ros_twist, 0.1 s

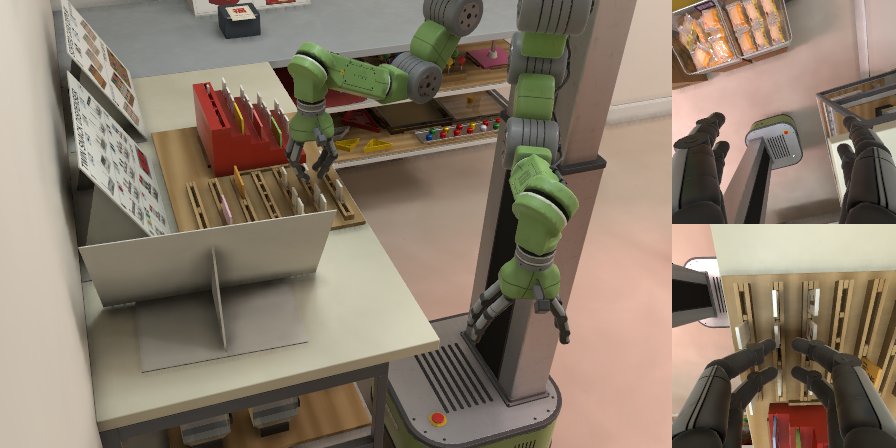R 428 -84 959, 0 -1 -100, 100 0 0, 16, tips 18 -16 147, 18 16 146, -18 16 146, -18 -16 146. L 244 507 971, 0 0 -100, 95 -32 0, 126, tips 18 74 147, 18 -74 147, -18 -74 147, -18 74 147. Base. Camera 840 1282 1872, -26 -76 -60, -95 32 2

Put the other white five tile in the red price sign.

right_twist: {linear: {x: -0.021, y: 0.044, z: -0.091}, angular: {x: 0.00, y: 0.00, z: 0.00}}
right_gripper: {position: 0.016}
right_thumb: {thumb_x: 0.000, thumb_y: 0.000, thumb_z: 0.000}
right_index: {index_x: 0.000, index_y: 0.000, index_z: 0.000}
right_middle: {middle_x: 0.000, middle_y: 0.000, middle_z: 0.000}
right_ring: {ring_x: 0.000, ring_y: 0.000, ring_z: 0.000}
left_twist: {linear: {x: 0.000, y: 0.000, z: 0.000}, angular: {x: 0.00, y: 0.00, z: 0.00}}
left_gripper: {position: 0.126}
left_thumb: {thumb_x: 0.000, thumb_y: 0.000, thumb_z: 0.000}
left_index: {index_x: 0.000, index_y: 0.000, index_z: 0.000}
left_middle: {middle_x: 0.000, middle_y: 0.000, middle_z: 0.000}
left_ring: {ring_x: 0.000, ring_y: 0.000, ring_z: 0.000}
cmd_vel: {linear: {x: 0.000, y: 0.000}, angular: {z: 0.00}}
